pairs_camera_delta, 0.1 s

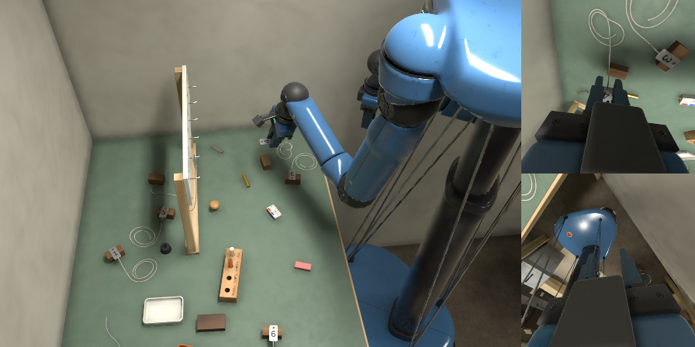R 343 -171 1625, 0 65 76, 42 -69 59, 40. L 39 -103 1586, -24 50 83, 21 87 -45, 19. Base. Camera 2093, 0 -66 -76

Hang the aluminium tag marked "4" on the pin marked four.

R: position x=+0 y=+0 z=+0 | L: position x=-2 y=-16 z=-17 rotation rx=+2.2 ry=-4.3 rz=+4.1 grip=-19
